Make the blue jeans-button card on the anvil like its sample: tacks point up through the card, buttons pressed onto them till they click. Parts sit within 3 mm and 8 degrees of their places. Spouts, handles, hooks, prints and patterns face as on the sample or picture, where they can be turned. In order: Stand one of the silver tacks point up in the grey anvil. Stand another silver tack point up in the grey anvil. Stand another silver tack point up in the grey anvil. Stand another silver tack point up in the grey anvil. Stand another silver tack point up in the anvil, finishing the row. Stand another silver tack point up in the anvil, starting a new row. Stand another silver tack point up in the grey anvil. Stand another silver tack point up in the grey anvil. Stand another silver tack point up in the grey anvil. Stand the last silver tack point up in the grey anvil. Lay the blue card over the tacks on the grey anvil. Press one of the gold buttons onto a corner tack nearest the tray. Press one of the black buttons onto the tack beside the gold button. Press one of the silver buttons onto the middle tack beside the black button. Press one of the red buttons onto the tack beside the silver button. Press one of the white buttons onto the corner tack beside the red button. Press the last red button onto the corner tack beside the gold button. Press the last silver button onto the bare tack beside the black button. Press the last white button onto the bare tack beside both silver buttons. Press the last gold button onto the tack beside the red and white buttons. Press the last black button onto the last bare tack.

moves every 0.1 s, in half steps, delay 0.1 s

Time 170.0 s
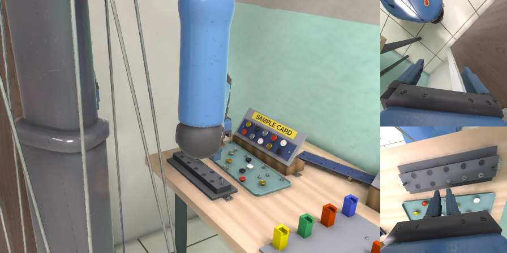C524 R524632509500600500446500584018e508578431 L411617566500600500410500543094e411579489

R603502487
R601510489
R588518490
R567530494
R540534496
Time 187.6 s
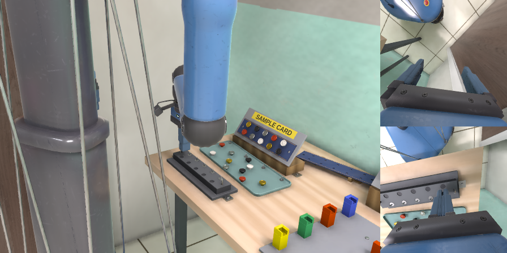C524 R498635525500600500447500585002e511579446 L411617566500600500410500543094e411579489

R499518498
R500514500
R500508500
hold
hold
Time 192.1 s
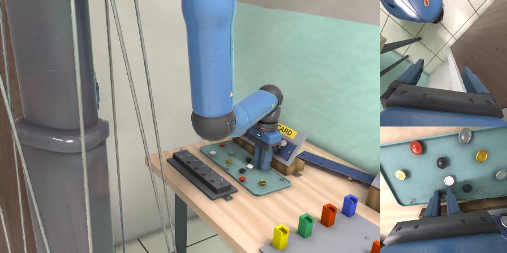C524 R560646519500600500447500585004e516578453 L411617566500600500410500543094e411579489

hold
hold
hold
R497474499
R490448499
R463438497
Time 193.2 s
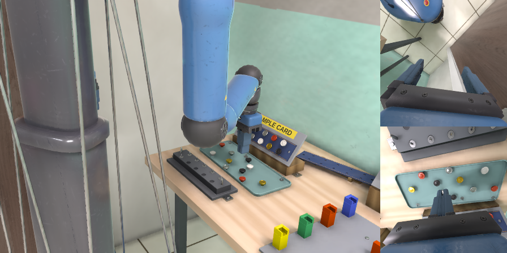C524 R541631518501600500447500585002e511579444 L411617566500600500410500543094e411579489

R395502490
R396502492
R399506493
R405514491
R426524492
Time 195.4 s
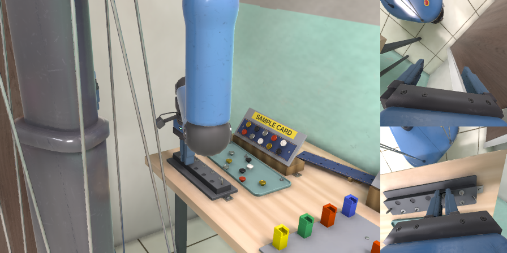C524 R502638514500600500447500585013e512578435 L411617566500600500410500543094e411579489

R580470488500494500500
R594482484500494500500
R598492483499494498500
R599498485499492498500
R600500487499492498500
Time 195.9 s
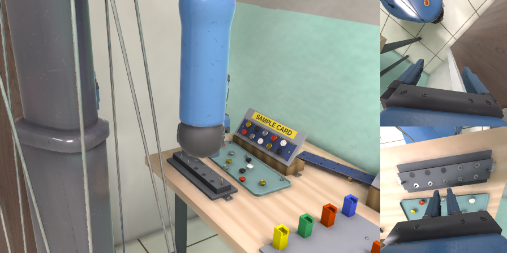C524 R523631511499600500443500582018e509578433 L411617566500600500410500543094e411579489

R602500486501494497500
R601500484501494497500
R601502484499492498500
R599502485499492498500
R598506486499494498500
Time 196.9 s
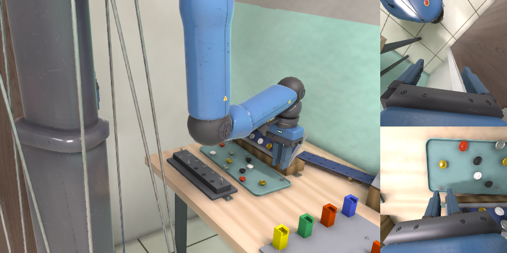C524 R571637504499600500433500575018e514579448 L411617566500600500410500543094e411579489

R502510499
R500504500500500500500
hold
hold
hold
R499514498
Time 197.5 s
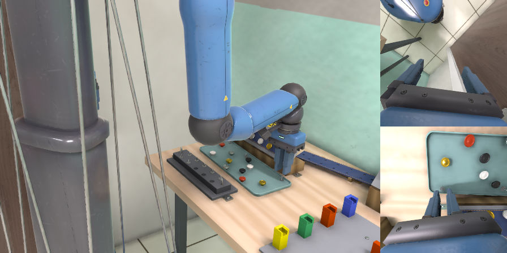C524 R572640504500600500433500574018e514579449 L411617566500600500410500543094e411579489

R500528496
R499526494
R500516496
R499508498
R500502500
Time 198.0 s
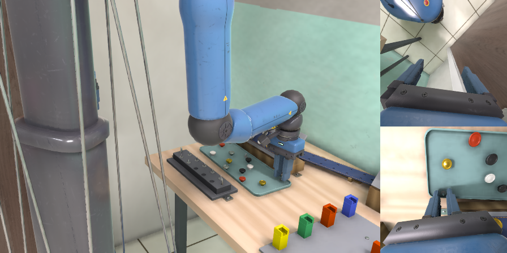C524 R572645503500600500433500574018e514579448 L411617566500600500410500543094e411579489

hold
R500498500500500500481
hold
R500500500
hold
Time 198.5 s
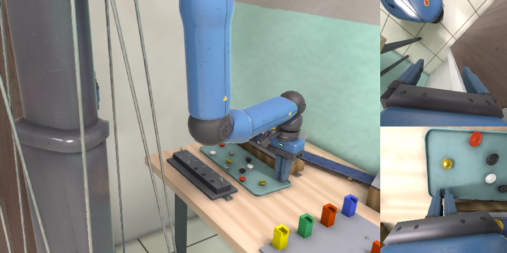C524 R572645503500600500433500574004e514579448 L411617566500600500410500543094e411579489

hold
hold
R497474499
R488446500
R457440503
R425446504
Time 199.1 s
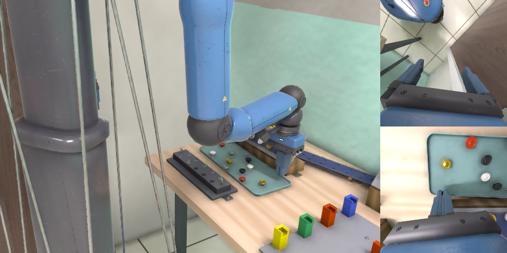C524 R571639503500600500433500574002e513579447 L411617566500600500410500543094e411579489

R404464506
R394484505
R391496507
R391500507
R393502506
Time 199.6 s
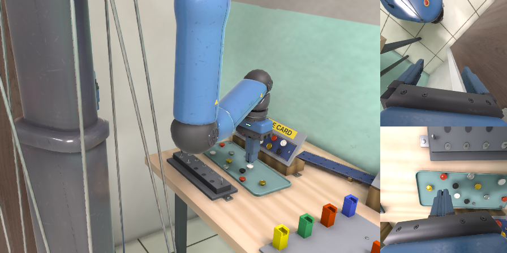C524 R546631504501600500433501574002e505578436 L411617566500600500410500543094e411579489

R393502506
R394504507
R397510505
R416518505
R438526503
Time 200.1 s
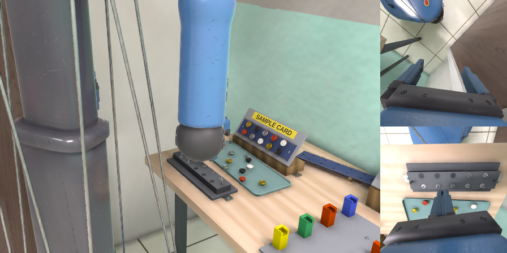C524 R514632506501600500433501574002e510577426 L411617566500600500410500543094e411579489

R466528502
R489524502
R498518501
R500514500
hold
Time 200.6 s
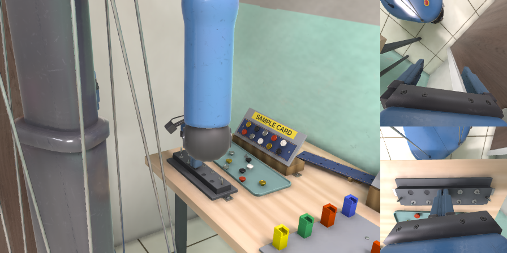C524 R508638507500600500433500574002e512577427 L411617566500600500410500543094e411579489

hold
hold
R500502500500500500512
hold
hold
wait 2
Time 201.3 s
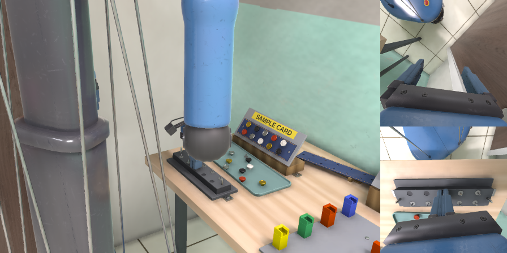C524 R508639506500600500433500574009e512577427 L411617566500600500410500543094e411579489

hold
R504488502
R513466509
R531458523500506500504
R555468543500516500500
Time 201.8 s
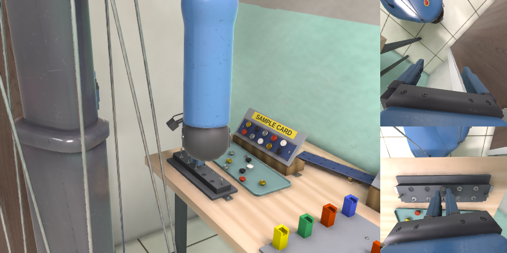C524 R510635508500600500433500575018e511577427 L411617566500600500410500543094e411579489

R574482558500524500500
R580492563499524498500
R579498562499524498500
R580500561500524500500
R579502559500524500500
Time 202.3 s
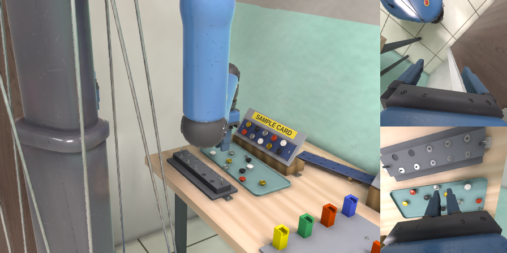C524 R531631524499600500451500587018e511579445 L411617566500600500410500543094e411579489

R577508558501524497500
R565518551501522497500
R547530537500518500500
R528532522502512499500
R511526510
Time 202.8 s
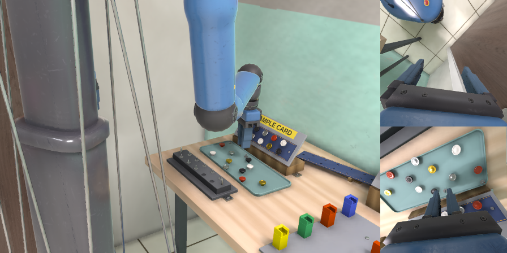C524 R548637537499600499469500595018e518577463 L411617566500600500410500543094e411579489

R501516502
hold
R499500498500500500500
hold
hold
hold
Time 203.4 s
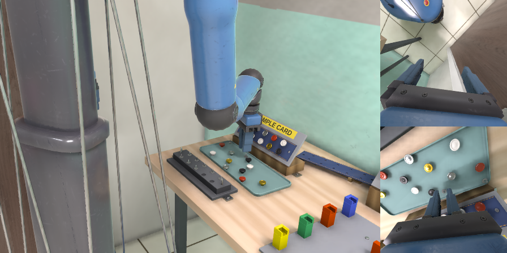C524 R549640538500600500471500596018e519577464 L411617566500600500410500543094e411579489

R499516498
R499532498
R499532498
R497520499
R498508501
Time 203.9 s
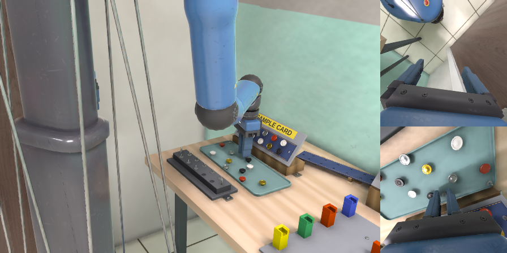C524 R548645538500600500471500596018e519577464 L411617566500600500410500543094e411579489

R499502498
hold
R500500500500500500481
hold
hold
hold
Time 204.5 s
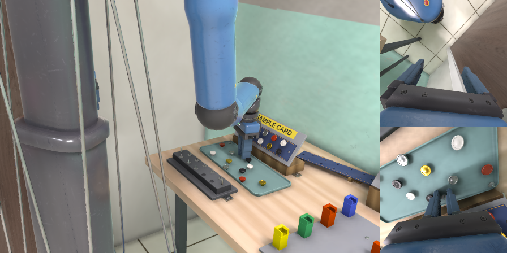C524 R548646538500600500471500596013e519577464 L411617566500600500410500543094e411579489

hold
hold
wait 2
R499476498
R496450493
R479440473500498500500
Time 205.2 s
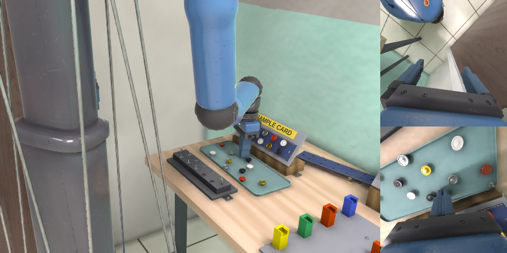C524 R548644538500600500471500596002e518577464 L411617566500600500410500543094e411579489

R460442454
R445458438500498500500
R437478429498496501500
R433492426498496501500
R433498426
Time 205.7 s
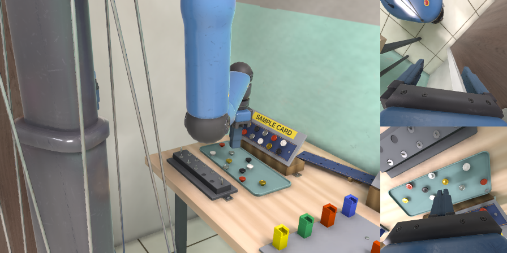C524 R537631525500600500468500595002e512579449 L411617566500600500410500543094e411579489

R434502425500498500500
R436504427500496500500
R438508430
R443514435499498503500
R459524453499498503500
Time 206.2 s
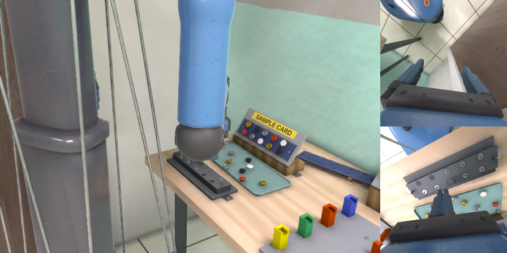C524 R519632504501600500466500594002e508577425 L411617566500600500410500543094e411579489

R475530471
R487528487500498500500
R495522496
R500516500
R500510500
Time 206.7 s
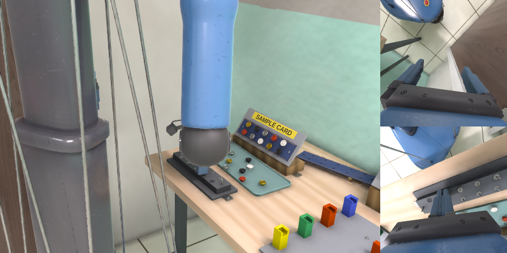C524 R512639497500600500464500593002e510574417 L411617566500600500410500543094e411579489

R500504500
hold
hold
R500502500500500500511
hold
hold
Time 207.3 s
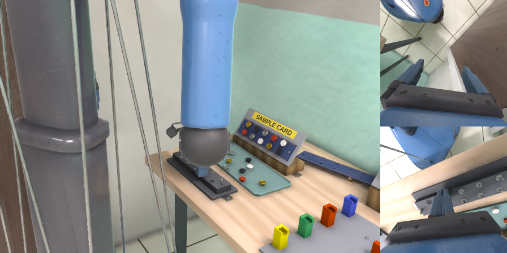C524 R512640497500600500464500593002e510574417 L411617566500600500410500543094e411579489

hold
R500500500
hold
R502488503
R505468511
R513458532500500500505
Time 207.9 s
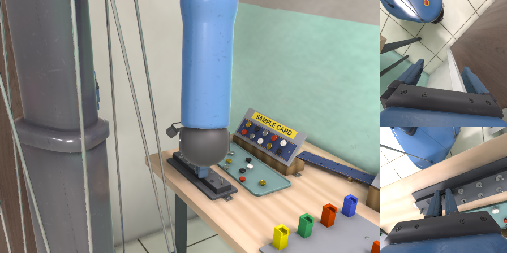C524 R512639497500600500464500593013e510575417 L411617566500600500410500543094e411579489

R525464562500498500500
R531476584500496500500
R534488592498494501500
R537496593
R537498593500496500500
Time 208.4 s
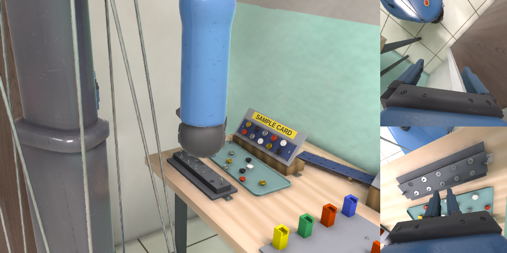C524 R519631515500600500462500592018e510578435 L411617566500600500410500543094e411579489

R536498591502496499500
R536498591502496499500
R536498591502496499500
R537500593502494499500
R536504591
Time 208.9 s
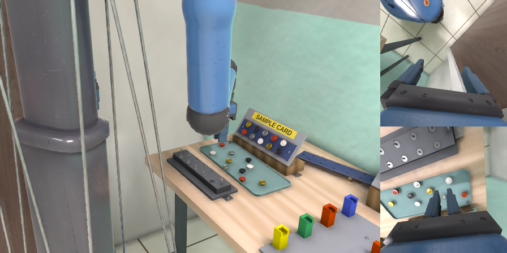C524 R529631540500600500458500591018e514577462 L411617566500600500410500543094e411579489

R534508588500496500500
R529518574500496500500
R521528553
R511530529502498499500
R505526511
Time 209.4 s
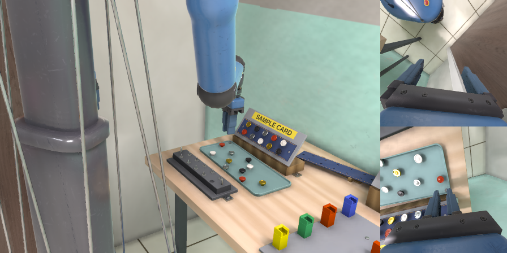C524 R537636562500600499455500589018e520569485 L411617566500600500410500543094e411579489

R501516502
R499506498
hold
hold
hold
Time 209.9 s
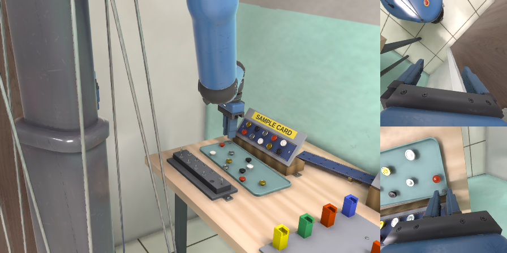C524 R538640563500600500454500589018e520569486 L411617566500600500410500543094e411579489

hold
R499514498
R499528498
R497526499
R497518499
R500508500
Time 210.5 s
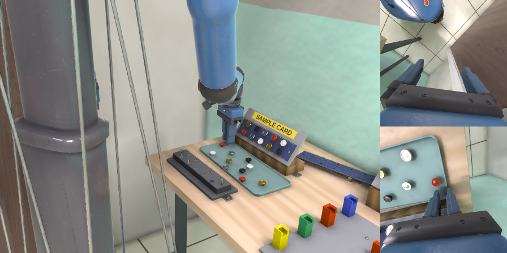C524 R537645563500600500454500589018e520568487 L411617566500600500410500543094e411579489

hold
R500500500500500500481
hold
hold
hold
hold
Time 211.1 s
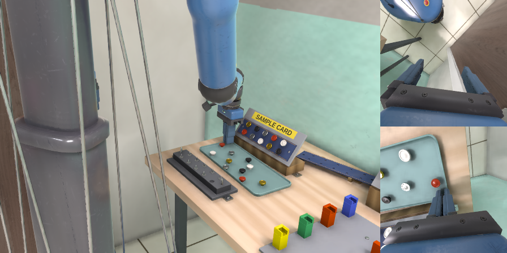C524 R537645563500600500454500589003e520568487 L411617566500600500410500543094e411579489

hold
hold
hold
R500472496
R497444488
R490438457
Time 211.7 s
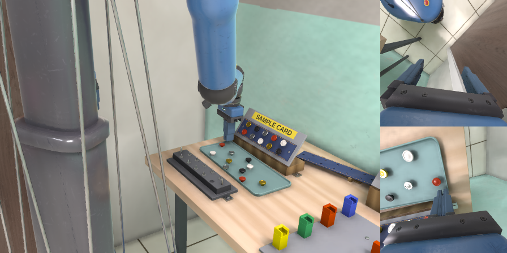C524 R537641563500600500454500589002e520569486 L411617566500600500410500543094e411579489

R481446425
R475466403
R472484395
R471496393
R471500393
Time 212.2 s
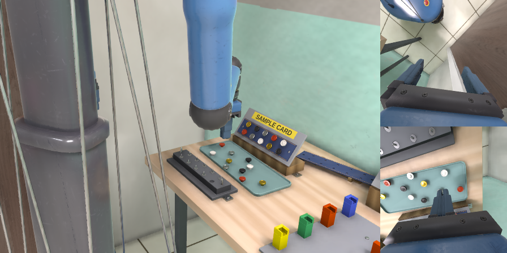C524 R532631540500600501454499589002e515577465 L411617566500600500410500543094e411579489

R470502391
R471502393
R472500395
R472500395
R472504395
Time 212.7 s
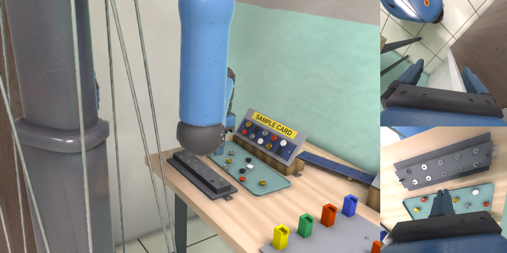C524 R524631510500600500454500589002e509578435 L411617566500600500410500543094e411579489

R473510401
R478518419
R485526441
R492528468
R498524489
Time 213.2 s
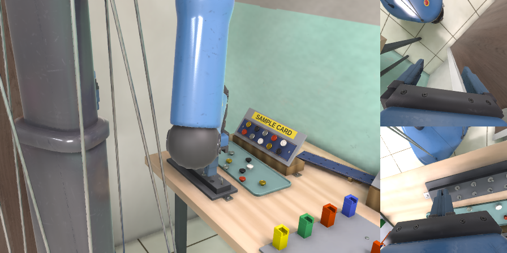C524 R518636488500600500454500589002e505572410 L411616566500600500410500543094e411579489

R500520500
R501514502
hold
hold
R503502501
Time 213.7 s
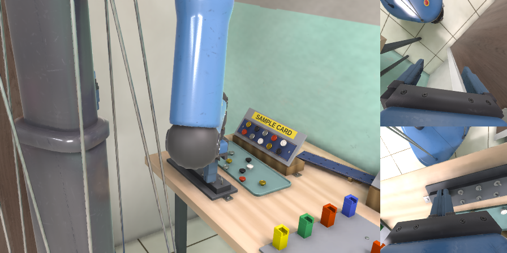C524 R518639488500600500454500589002e505571409 L411617566500600500410500543094e411579489

R504498502
R502498503
R498498504
R498498501
R501500497
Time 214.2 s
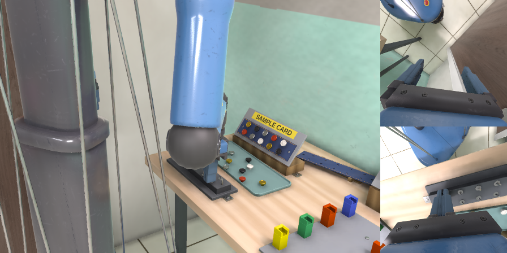C524 R518639488500600500455500589002e505572410 L411617566500600500410500543094e411579489

hold
R501502502
hold
hold
hold
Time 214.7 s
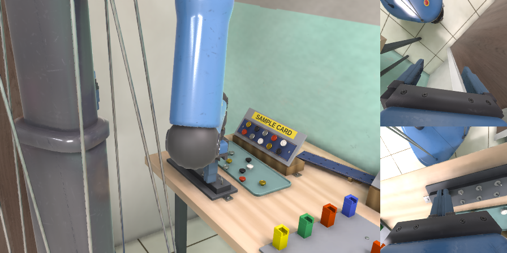C524 R518639488500600500454500589002e505571410 L411617566500600500410500543094e411579489

R501502502500500500511
hold
hold
hold
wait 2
R502496499
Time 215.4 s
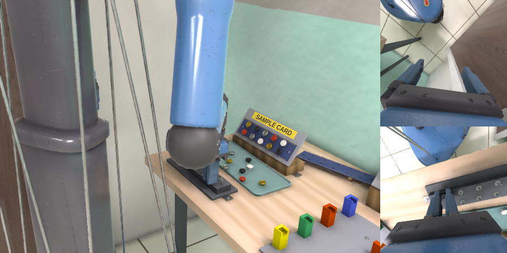C524 R518640488500600500454500589013e505572410 L411617566500600500410500543094e411579489

R509476499
R523460500500504500540
R555462501500516500540
R584474502500528500540
R598486502500532500540
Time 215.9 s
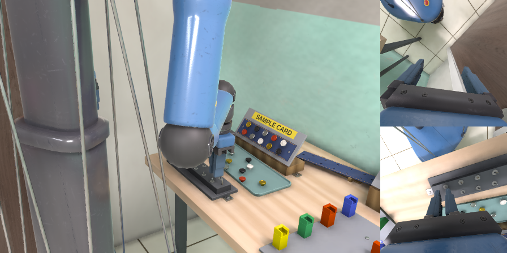C524 R527632488500600500462500593013e497573415 L411616566500600500410500543094e411579489

R603494502499532498540
R604498504499532498540
R604500504499534498538
R603500506499534498500
R602500512499532498500
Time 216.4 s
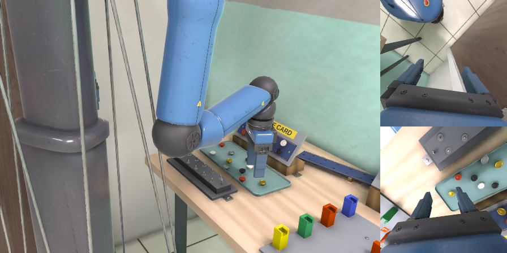C524 R552631489500600500490500599066e497577431 L411617566500600500410500543094e411579489

R602500519499532498500
R600500527500534500500
R596500537500534500500
R593500543499532498500
R589498548499532498500
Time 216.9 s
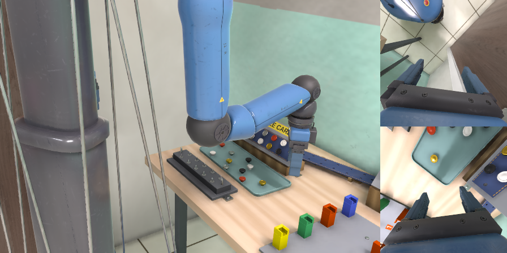C524 R580631495499600500522500598075e516579449 L411617566500600500410500543094e411579489

R587498552500532500500
R584500556502532499500
R584500556501532497500
R582504555499532498500
R577512551500530500500
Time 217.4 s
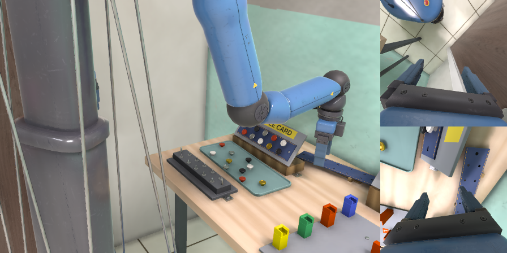C524 R604632510500600500551500586075e539572464 L411617566500600500410500543094e411579489

R559526538502526499500
R539534525502520499500
R520530513502512499500
R505520504
R497512499
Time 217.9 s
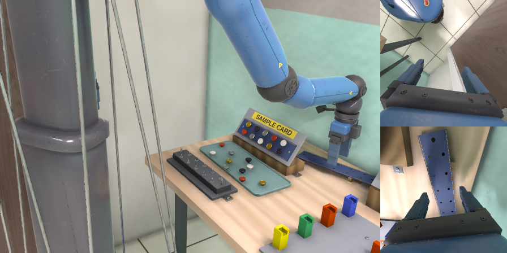C524 R618638520499600500568501573075e554562475 L411617566500600500410500543094e411579489

hold
R500500500
hold
hold
R498516501
R497532499
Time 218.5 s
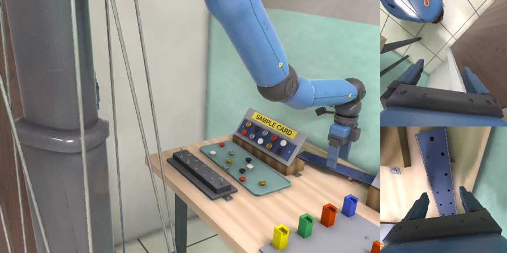C524 R618640520500600500568500573075e555562475 L411617566500600500410500543094e411579489

R497528499
R497518499
R500510500
hold
R500498500
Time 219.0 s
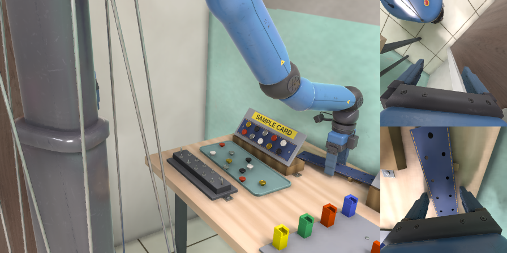C524 R618646520500600500568500573075e556560476 L411617566500600500410500543094e411579489

R500498500500500500479
hold
hold
hold
hold
